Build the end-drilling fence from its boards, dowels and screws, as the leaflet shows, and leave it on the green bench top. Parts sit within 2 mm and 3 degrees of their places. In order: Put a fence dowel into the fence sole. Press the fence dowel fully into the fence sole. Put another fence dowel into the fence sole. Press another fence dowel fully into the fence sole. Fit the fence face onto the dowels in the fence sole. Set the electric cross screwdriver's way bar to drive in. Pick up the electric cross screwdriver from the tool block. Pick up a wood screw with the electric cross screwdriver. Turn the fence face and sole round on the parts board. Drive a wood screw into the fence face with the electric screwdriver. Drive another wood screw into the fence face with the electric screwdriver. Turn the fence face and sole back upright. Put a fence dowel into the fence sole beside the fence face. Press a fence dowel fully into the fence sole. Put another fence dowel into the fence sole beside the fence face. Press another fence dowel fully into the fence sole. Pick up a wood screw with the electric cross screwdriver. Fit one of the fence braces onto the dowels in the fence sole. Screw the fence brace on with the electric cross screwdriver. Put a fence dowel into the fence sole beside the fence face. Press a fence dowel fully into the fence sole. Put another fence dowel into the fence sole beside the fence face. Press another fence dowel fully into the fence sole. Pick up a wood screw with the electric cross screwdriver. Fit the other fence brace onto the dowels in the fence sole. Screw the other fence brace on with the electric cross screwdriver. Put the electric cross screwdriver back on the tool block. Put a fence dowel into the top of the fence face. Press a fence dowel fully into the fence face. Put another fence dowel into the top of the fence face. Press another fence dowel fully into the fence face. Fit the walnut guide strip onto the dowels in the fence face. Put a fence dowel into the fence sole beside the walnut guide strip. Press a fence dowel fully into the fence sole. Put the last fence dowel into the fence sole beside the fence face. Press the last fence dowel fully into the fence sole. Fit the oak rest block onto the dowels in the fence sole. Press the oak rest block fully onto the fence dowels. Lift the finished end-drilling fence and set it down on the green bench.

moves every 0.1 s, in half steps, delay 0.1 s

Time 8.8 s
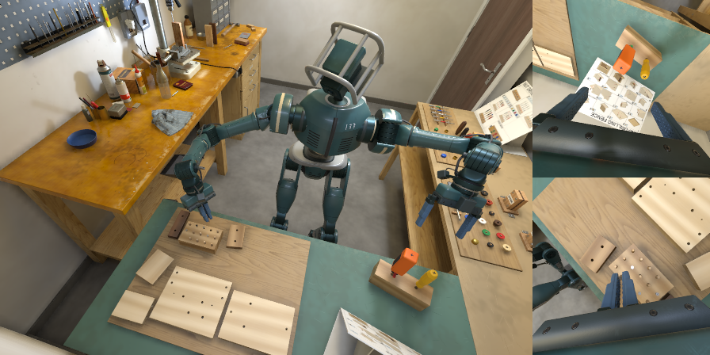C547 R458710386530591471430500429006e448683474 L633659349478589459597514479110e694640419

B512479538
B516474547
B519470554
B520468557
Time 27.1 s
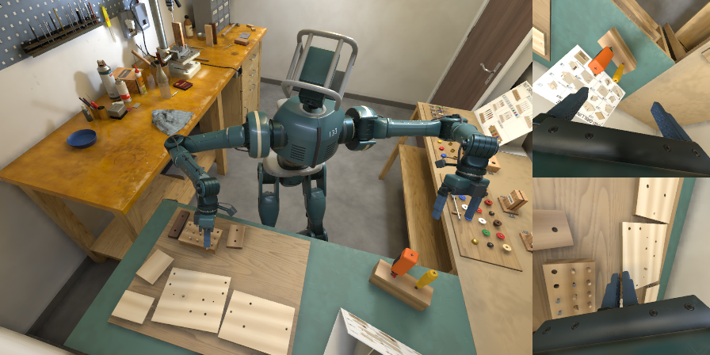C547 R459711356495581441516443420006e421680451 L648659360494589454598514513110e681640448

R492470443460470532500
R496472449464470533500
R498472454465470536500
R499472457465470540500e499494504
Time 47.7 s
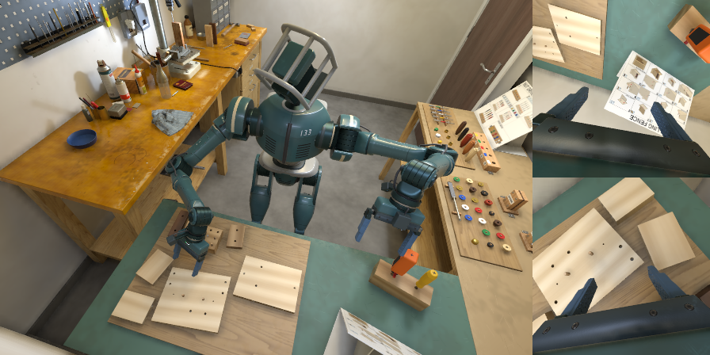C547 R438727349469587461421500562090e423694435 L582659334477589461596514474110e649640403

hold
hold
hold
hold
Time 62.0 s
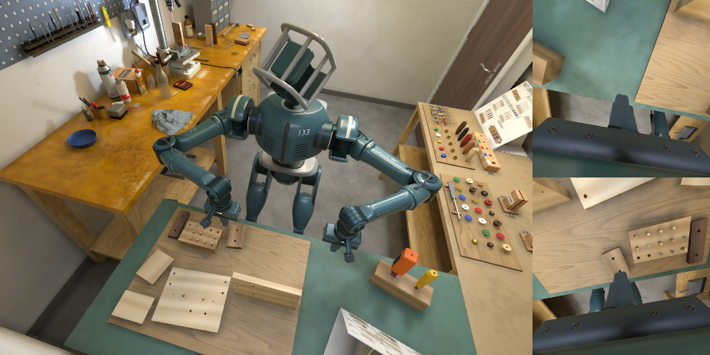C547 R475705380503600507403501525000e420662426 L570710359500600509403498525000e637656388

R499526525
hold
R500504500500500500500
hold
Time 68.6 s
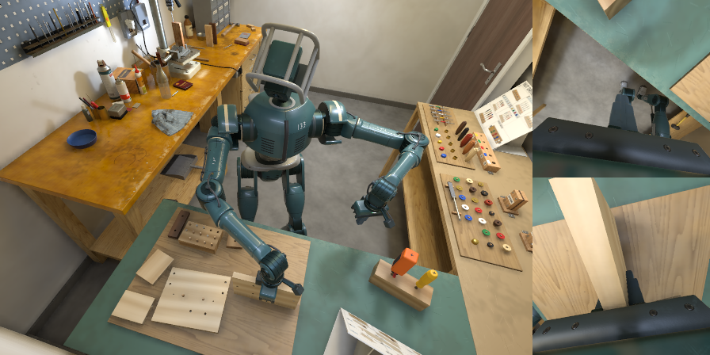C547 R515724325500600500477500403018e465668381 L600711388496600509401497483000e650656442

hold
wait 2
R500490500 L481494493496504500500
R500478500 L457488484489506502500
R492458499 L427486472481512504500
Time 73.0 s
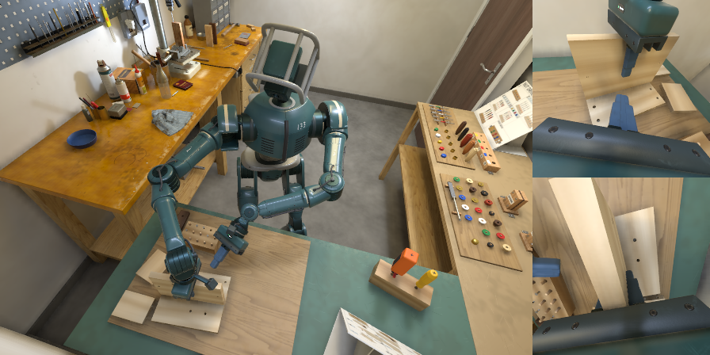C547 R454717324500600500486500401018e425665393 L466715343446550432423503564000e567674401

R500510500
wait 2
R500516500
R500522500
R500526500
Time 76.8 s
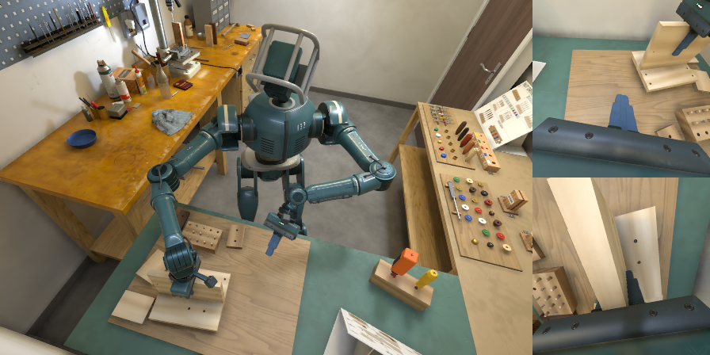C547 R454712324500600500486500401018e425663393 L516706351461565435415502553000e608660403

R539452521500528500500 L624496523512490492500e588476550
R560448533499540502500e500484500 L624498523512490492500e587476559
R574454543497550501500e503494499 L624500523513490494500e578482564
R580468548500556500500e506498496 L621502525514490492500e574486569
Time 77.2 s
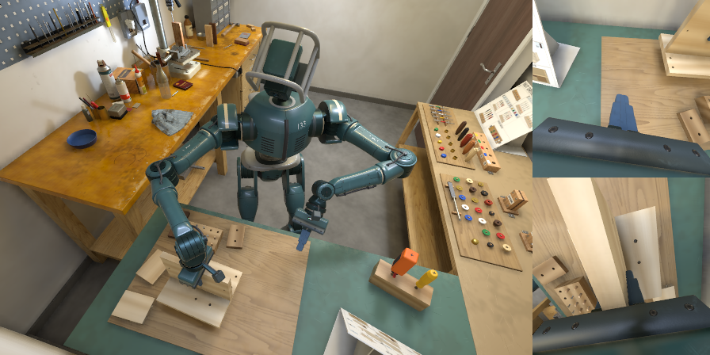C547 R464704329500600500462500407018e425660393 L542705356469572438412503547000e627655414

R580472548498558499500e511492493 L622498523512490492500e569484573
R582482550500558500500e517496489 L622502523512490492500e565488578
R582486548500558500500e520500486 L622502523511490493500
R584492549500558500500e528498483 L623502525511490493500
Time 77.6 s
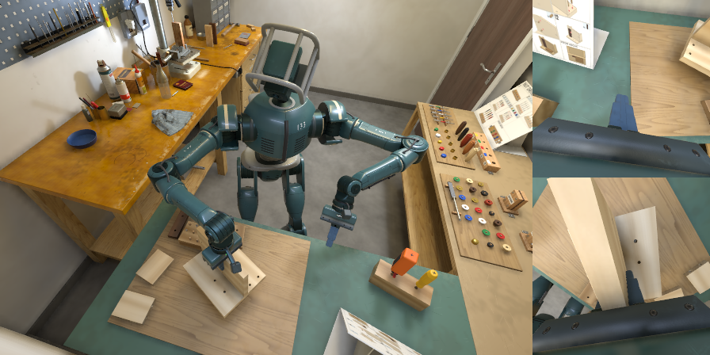C547 R481699339500600499426500432018e428659392 L568705360477579443409504541000e642652430

R582498550500558500500e530498483 L623504525512490492500
R582502550500558500500 L621506525514490492500
R582508550500558500500 L620508522514490492500
R582516548500558500500 L620510522512490492500
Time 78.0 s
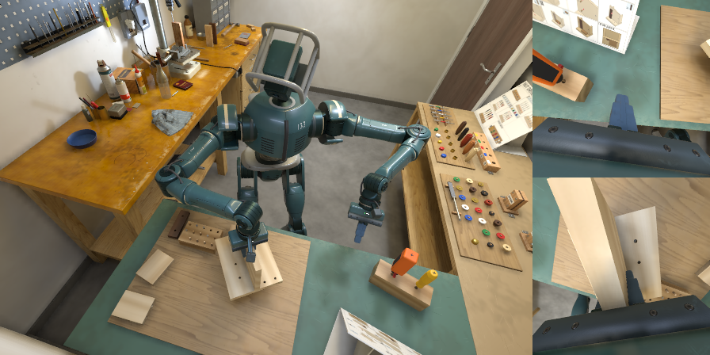C547 R499700350500600499404499470018e434660388 L595706365486585449406505534000e652652447

R580524548501558498500 L611514523509492493500
R575536545501554498500 L587514518508494495500
R567548543500548500500 L558512511506494496500
R548554531502534501500 L528508506
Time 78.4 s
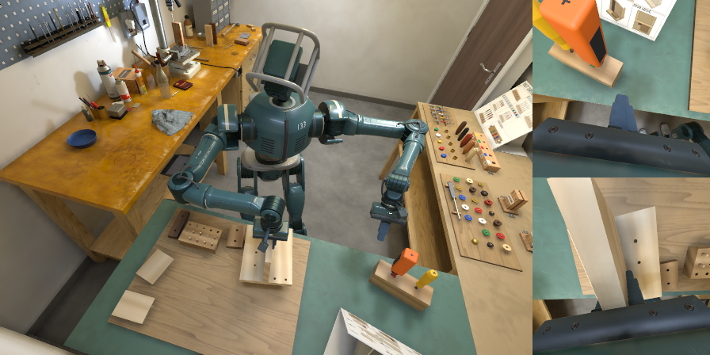C547 R516708359500600499401500512018e444663385 L616708369492588454405507530000e656655460

R527552519502520501500
R510540508
R501528503500502500500
R500514500 L500500500
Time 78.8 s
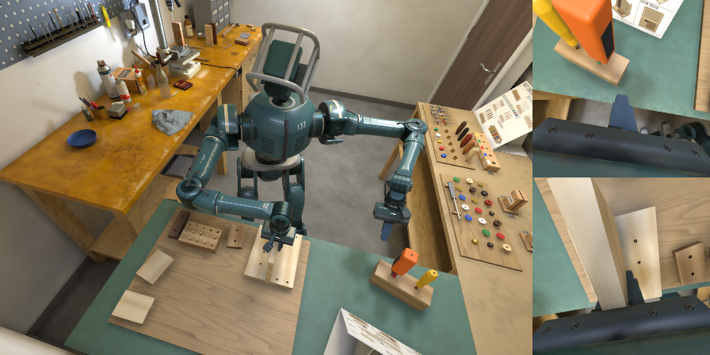C547 R521719363499600499403499525018e449669384 L618709369493589454404508529000e656655461

R500506500
hold
hold
R500504500500502500526
R500502500
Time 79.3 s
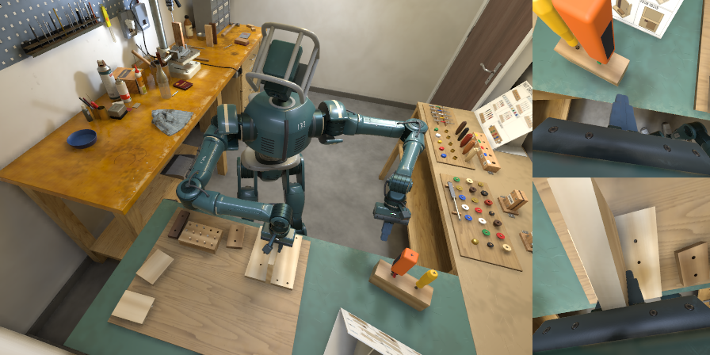C547 R521720363500600500403500525018e449670384 L618709369493589454404508529000e656655461

R500498500499500502500
R498490499
R500470500
R500452500
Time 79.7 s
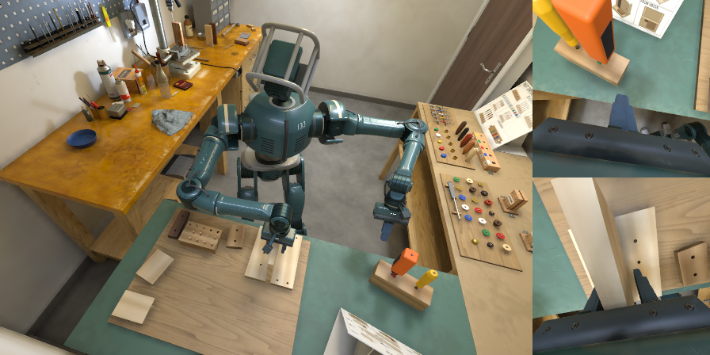C547 R521718363499600499403499525044e449669384 L618709369493589454404508529000e656655461

R500436500
R501426498
R502422501
R502420501e505450498 Le500502500
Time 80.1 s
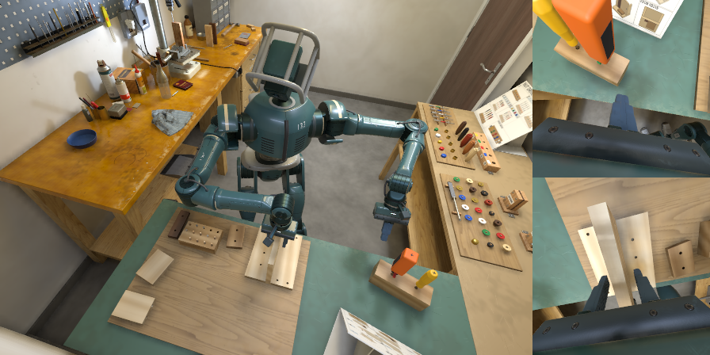C547 R521706363499600499403500525044e450663383 L618709369493589454404508529000e656655461

R501414498e504432501
R499414497e502422505 Le498494499
R500430500e503434508
R500448500e502456507
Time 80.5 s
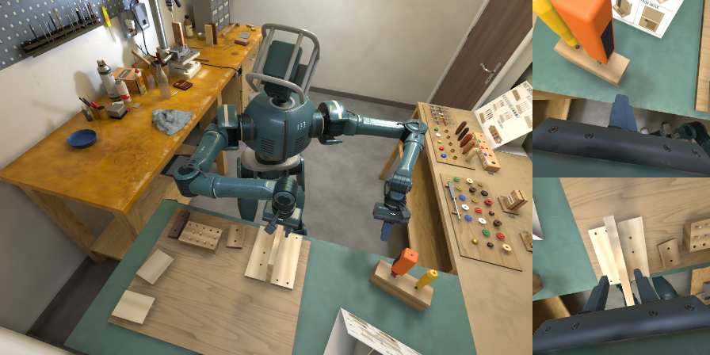C547 R521688363499600499403500525044e451650383 L618709369493589454404508529000e656655461

R500476500
R501492498
hold
hold
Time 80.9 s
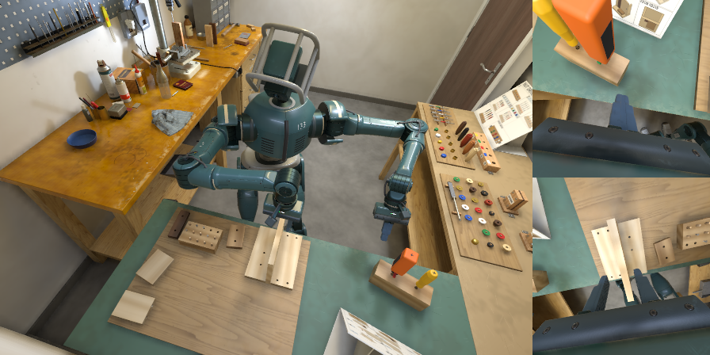C547 R521681363500600499403500525044e452644384 L618709369493589454404508529000e656655461

hold
B500500505
B500500513
B500500522
B500500531
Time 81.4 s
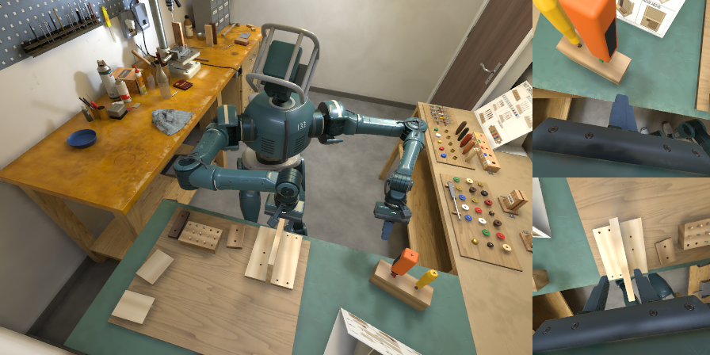C547 R523681363500600500403500523044e453644383 L620709371494589454404508527000e657655464

B500500541
B500500549
B500500556
B500500562
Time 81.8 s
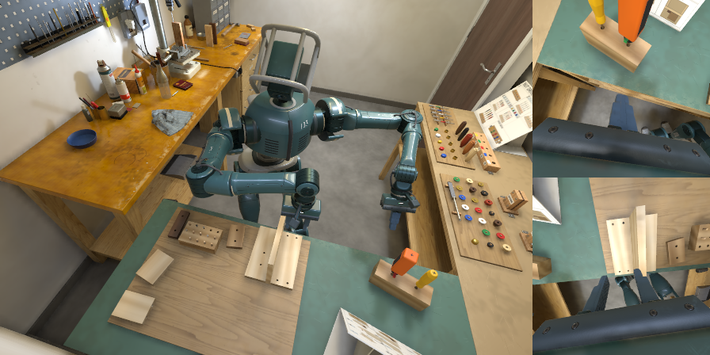C547 R537681364500600499401500512044e465644376 L632709383500589454402508516000e658655479

B500500568
B500500574
B500500578
B500500579
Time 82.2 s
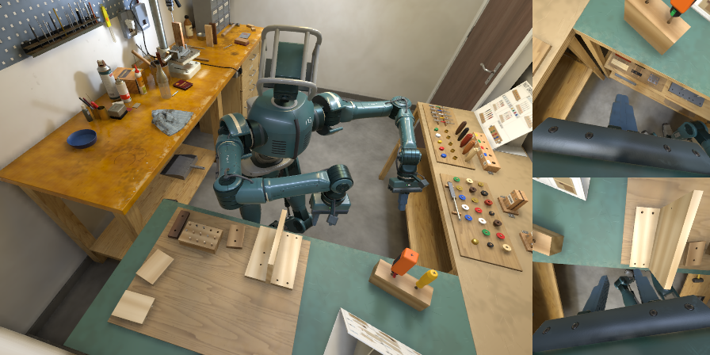C547 R560681369500600499400500492044e487644366 L649709407509589454400508496000e655655507

B500499581
B500499582
B500500581
B500500579
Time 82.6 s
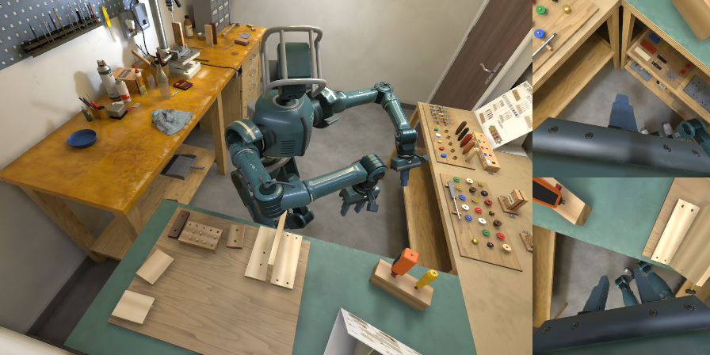C547 R585681382500600499405499468044e515644361 L663709440520589458404508472000e644655538

B500500577
B500500574
B500500568
B500500562
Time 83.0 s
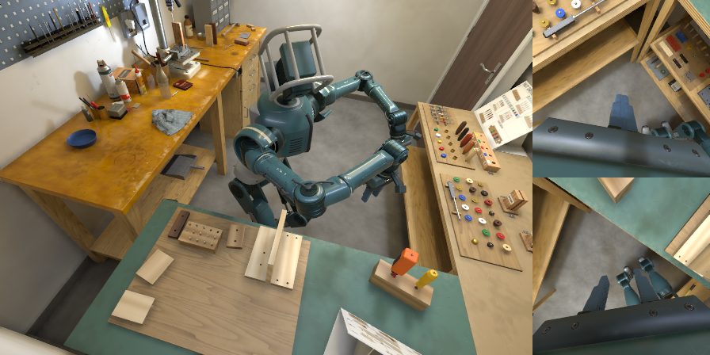C547 R606681399500600499415499447044e543644363 L668709474529588464414508450000e627655565

B500500556
B500500549
B500500540
B500500531
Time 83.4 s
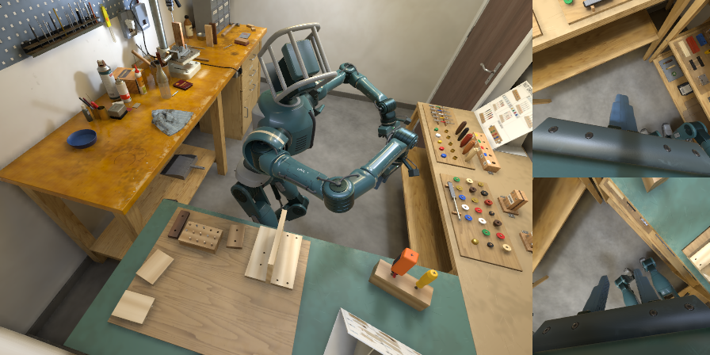C547 R619681415500600499426499433044e563644368 L667709499535588469423508436000e611655582

B500500523
B500500514
hold
hold
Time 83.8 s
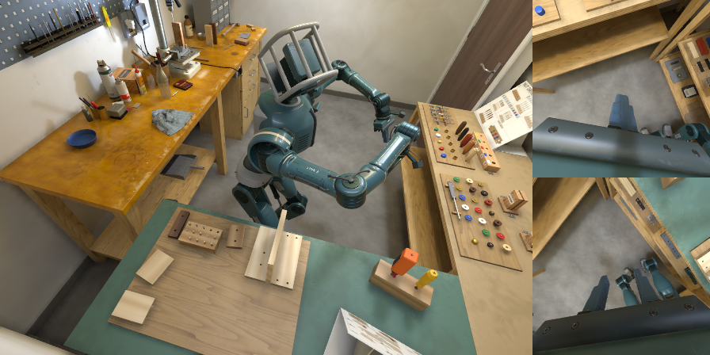C547 R623681422500600499431499428044e571644372 L665709510537588472428508431000e603655588

R503492482500498500526e488486491 B500500500
R504486461e482476487
R506480434500496500500e472480477
R509480409500494500500
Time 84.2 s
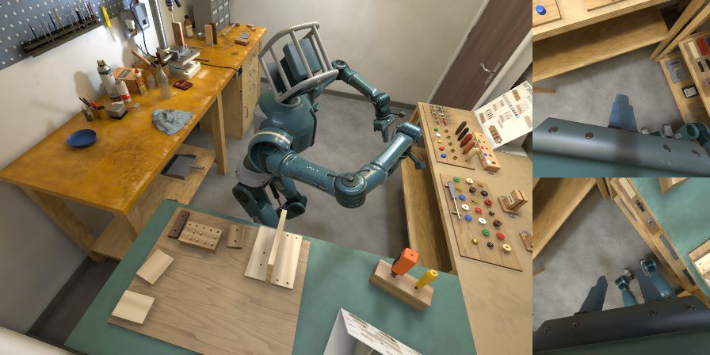C547 R624680418500600499432499427055e569642370 L665709510537589472428508431000e603655588

R512484395500492500500
R511490393500492500500
R511496391500492500500
R512498389499492502500
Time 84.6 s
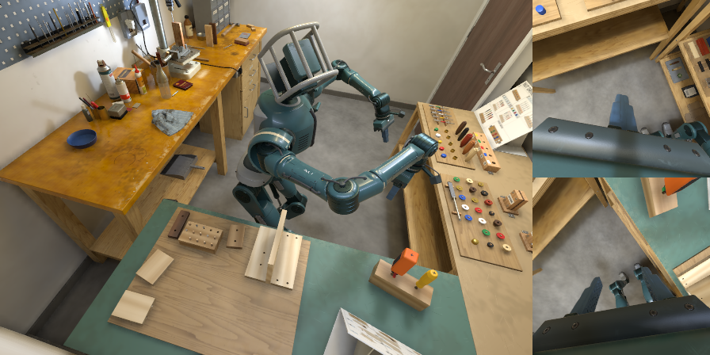C547 R626676398500600500436500423070e562641364 L665709510537589472428508431000e603655588

R511500391499492502500
R511502391498490499500
R511506391498490499500
R511510393500492500500
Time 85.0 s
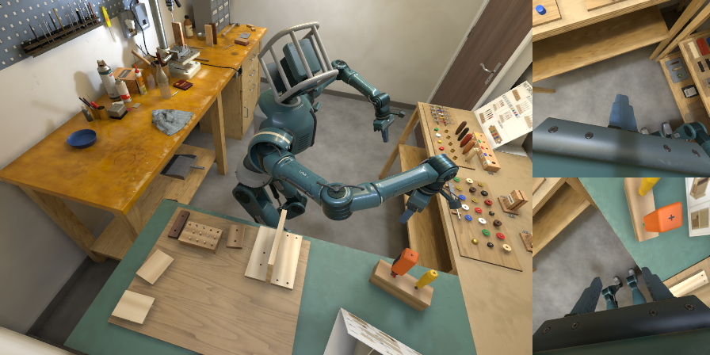C547 R628676374500600500441500419070e558643360 L665709510537589472428508431000e603655588

R510516395500492500500
R510520401498492499500
R508520424498494499500
R506516451
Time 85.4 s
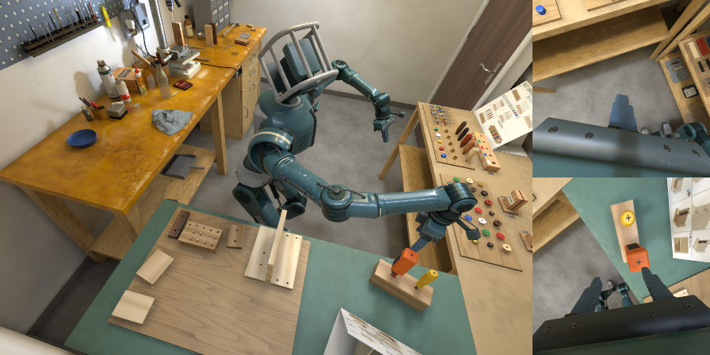C547 R630679351500600501446500416070e558644360 L665709510537589472428508431000e603655588

R504510478
hold
hold
hold
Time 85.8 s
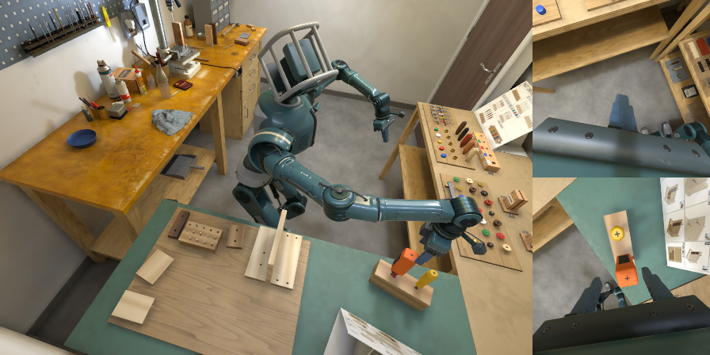C547 R631682345500600500447500415070e560645361 L665709510537589472428508431000e603655588

hold
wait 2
R494504500
R487510501
R480524501503500499500
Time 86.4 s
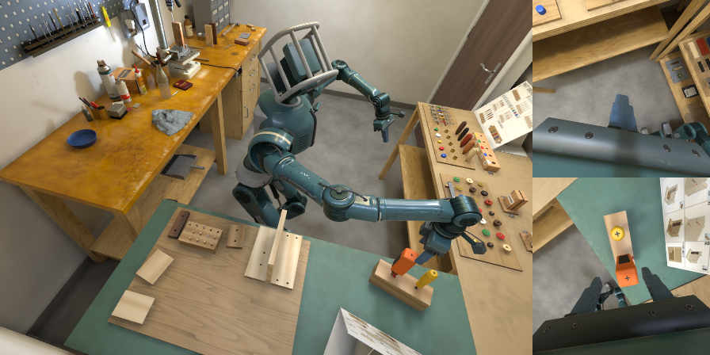C547 R630682345500600500447500415070e559645361 L665709510537589472428508431000e603655588

R478536502
R484554503
R493568502
R497574501
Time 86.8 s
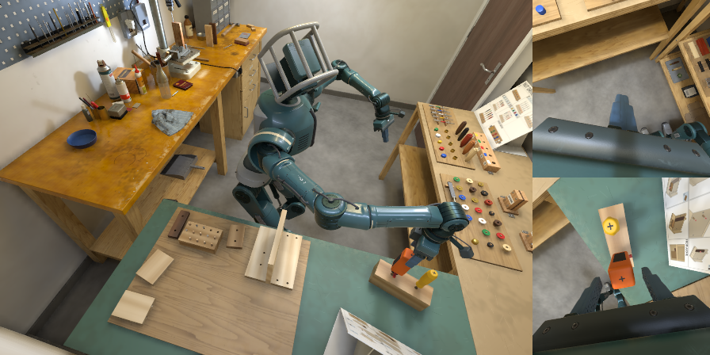C547 R626689345501600501447501415070e553649356 L665709510537589472428508431000e603655588

R499570502
R500558500
R500544500
R500526500
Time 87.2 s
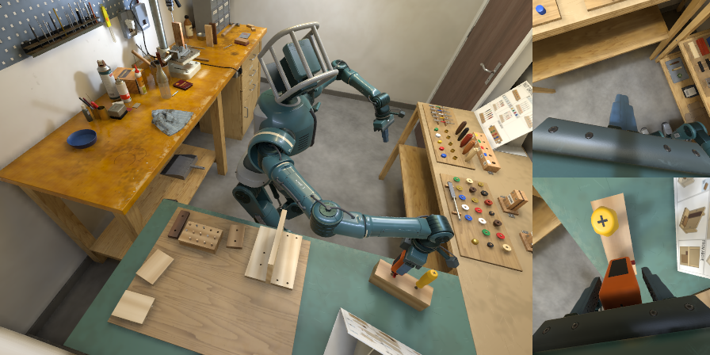C547 R626704345500600501446501416070e552656354 L665709510537589472428508431000e603655588

R500514500
hold
hold
R500504500
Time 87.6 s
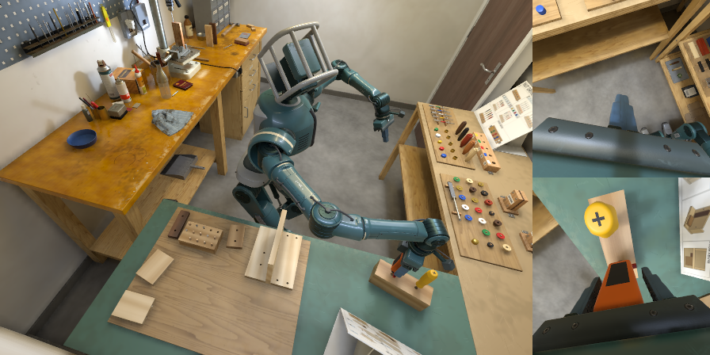C547 R626707345501600501447501416070e552657354 L665709510537589472428508431000e603655588

hold
hold
R500504500500502500460
R500504500500502500460
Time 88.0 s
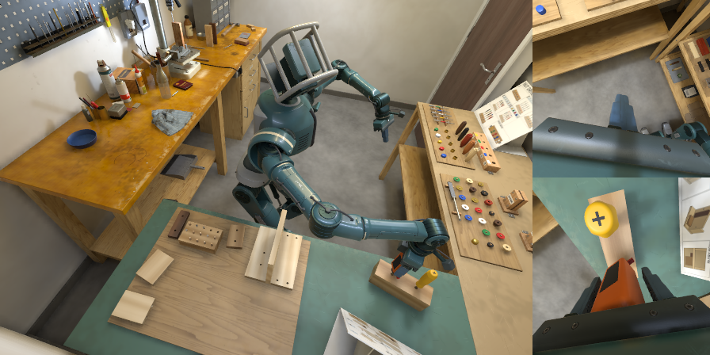C547 R626707345501600501447501416070e552657354 L665709510537589472428508431000e603655588

R500504500500500500460
R500504500500500500460
R500504500500500500490
R500504500502500501490
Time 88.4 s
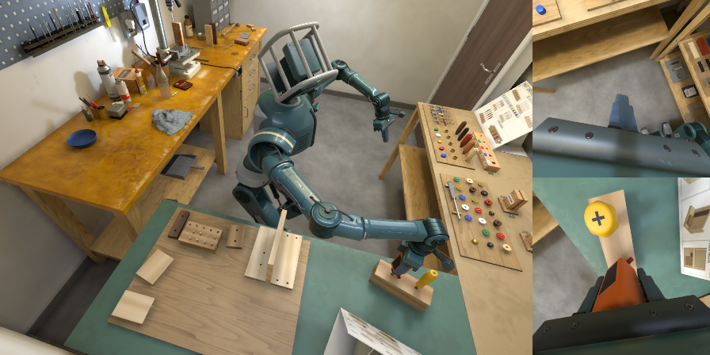C547 R626707345501600500446501416054e552657354 L665709510537589472428508431000e603655588

R500504500502500501490
R500504500
R500504500500500500500
hold
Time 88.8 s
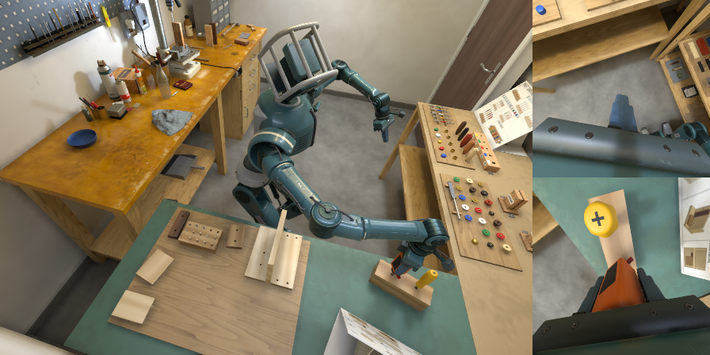C547 R626707345501600501446501416054e552657354 L665709510537589472428508431000e603655588

hold
hold
hold
hold
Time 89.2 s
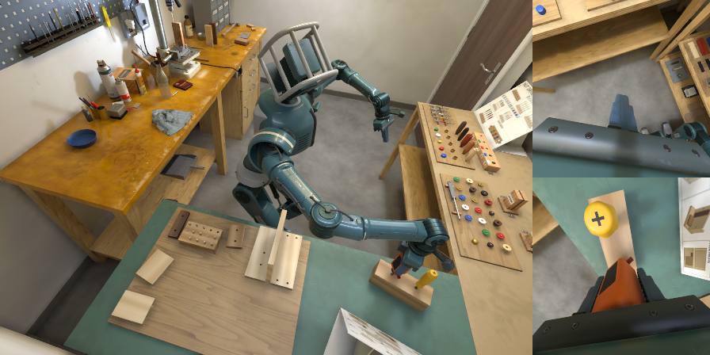C547 R626707345501600501446501416054e552657354 L665709510537589472428508431000e603655588

hold
hold
hold
hold
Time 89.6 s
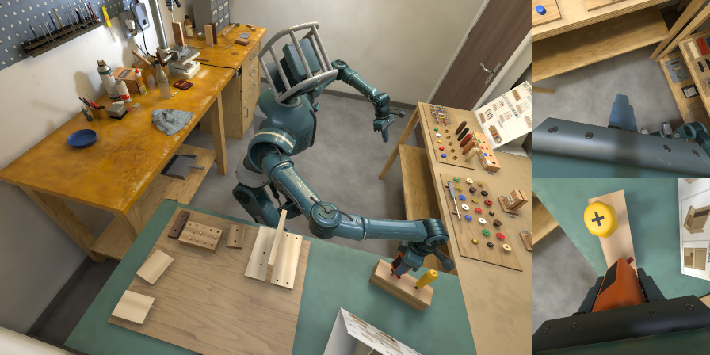C547 R626707345501600501446501416054e552657354 L665709510537589472428508431000e603655588

hold
hold
hold
hold
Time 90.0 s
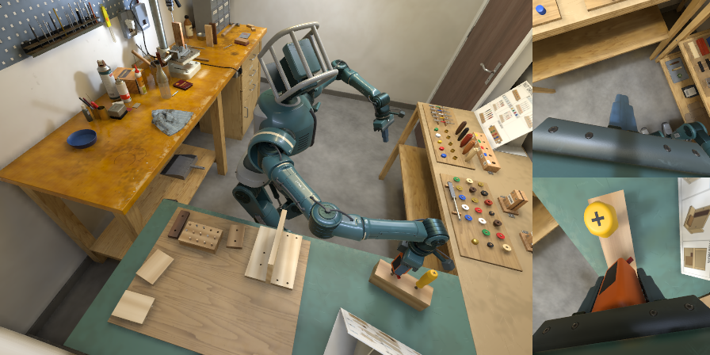C547 R626707345501600501446501416054e552657354 L665709510537589472428508431000e603655588

hold
hold
hold
hold
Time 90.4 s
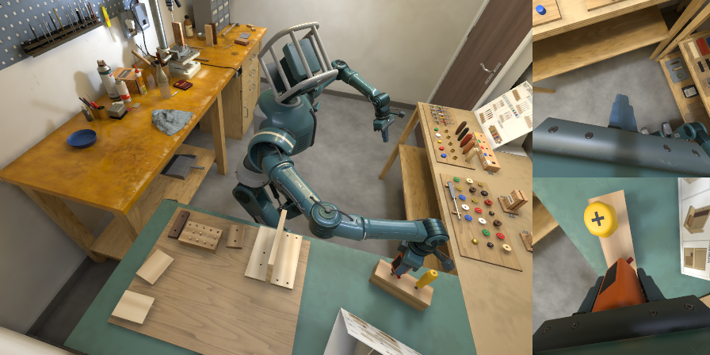C547 R626707345501600501446501416054e552657354 L665709510537589472428508431000e603655588

hold
hold
hold
hold
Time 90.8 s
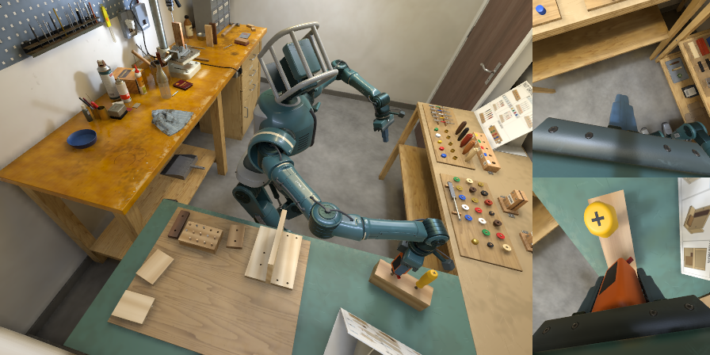C547 R626707345501600501446501416054e552657354 L665709510537589472428508431000e603655588

hold
hold
hold
hold
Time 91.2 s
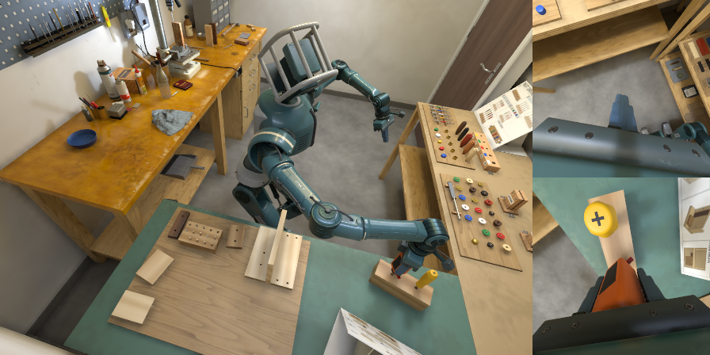C547 R626707345501600501446501416054e552657354 L665709510537589472428508431000e603655588

hold
hold
hold
hold
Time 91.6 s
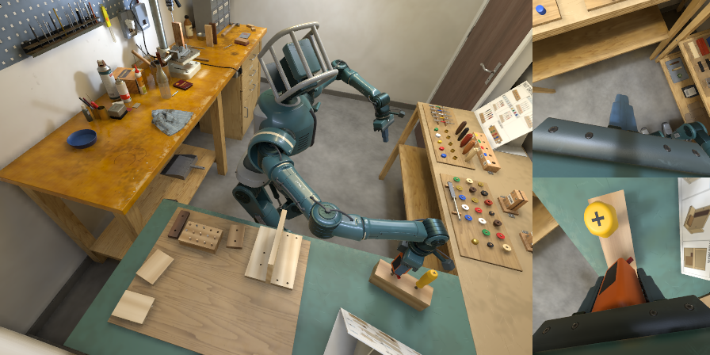C547 R626707345501600501446501416054e552657354 L665709510537589472428508431000e603655588

hold
hold
hold
hold
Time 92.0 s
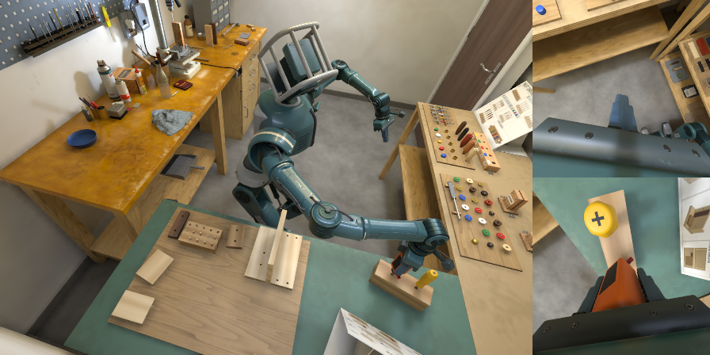C547 R626707345501600501446501416054e552657354 L665709510537589472428508431000e603655588

hold
hold
hold
hold
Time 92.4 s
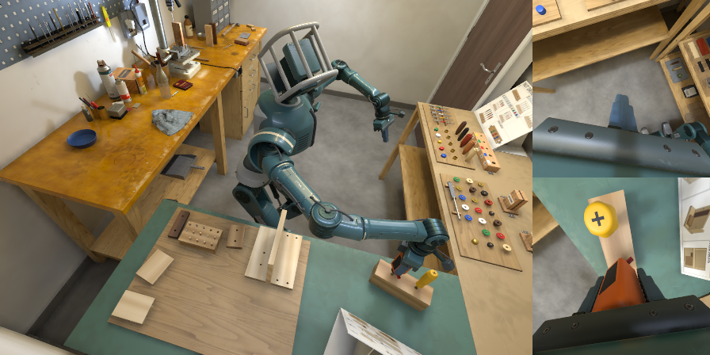C547 R626707345501600501446501416054e552657354 L665709510537589472428508431000e603655588

hold
hold
R500502500500500500516
hold
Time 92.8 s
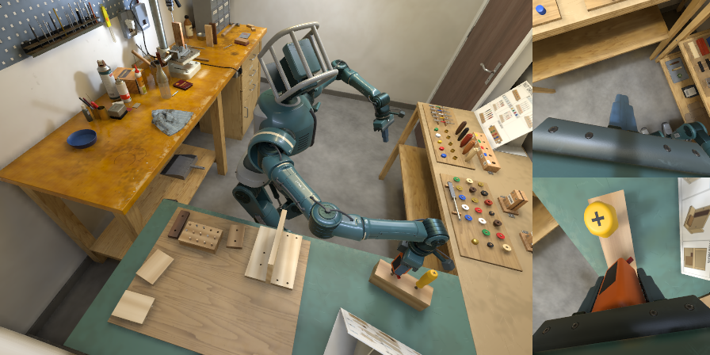C547 R626707345501600501446501416054e552657354 L665709510537589472428508431000e603655588

R500498500500492500500
R500496500500482500500
R500496500500468500500
R500498500500458500500
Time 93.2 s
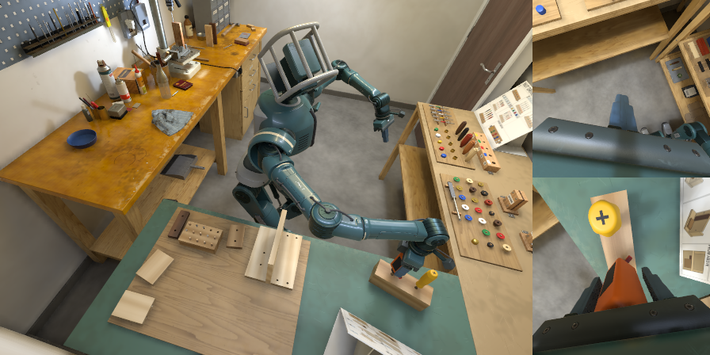C547 R626707345501600501452501412070e551657354 L665709510537589472428508431000e603655588

R500498500500450500500
R500500500500450500500
R500502500500460500500
R500504500500472500500
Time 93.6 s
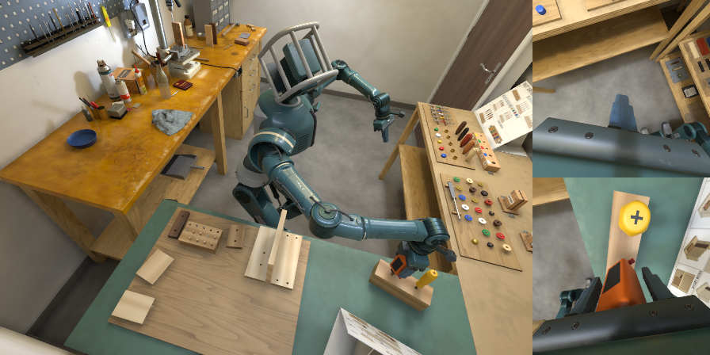C547 R626707345501600501484501401070e551657354 L665709510537589472428508431000e603655588

R500504500500484500500
R500504500
hold
hold
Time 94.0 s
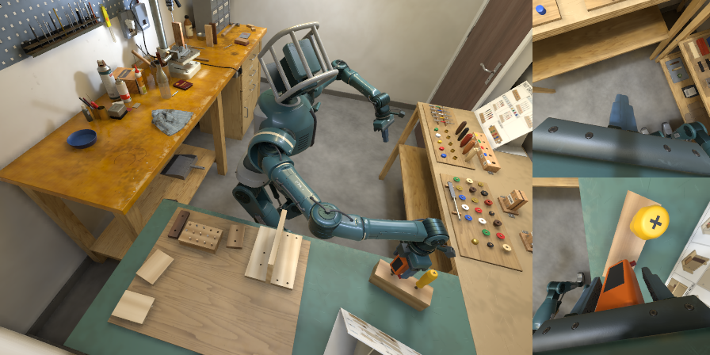C547 R626707345501600500498501400070e551658354 L665709510537589472428508431000e603655588

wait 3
R500502500
R500500500
R500496500
R500492500500496500500
R500490500500488500500
R498494499500480500500
R499496497500474500500
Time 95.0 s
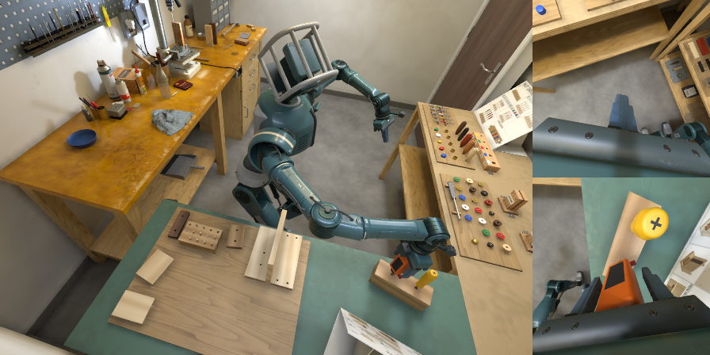C547 R626706345501600500502500400070e551657354 L665709510537589472428508431000e603655588

R499498497500470500500
R498502499500474500500
R498506499500484500500
R498508499500492500500
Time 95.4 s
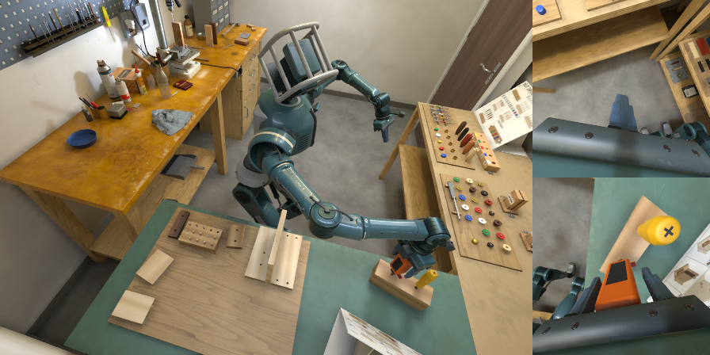C547 R626706345501600501522500402070e551657354 L665709510537589472428508431000e603655588

R500510500
R500508500
R500506500
hold
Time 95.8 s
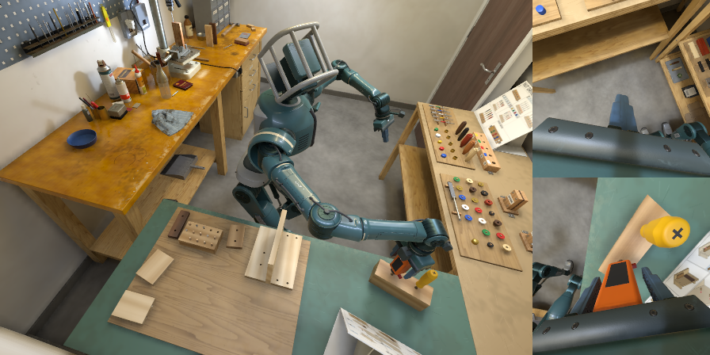C547 R626707345501600501525500403070e551658354 L665709510537589472428508431000e603655588

hold
hold
hold
hold
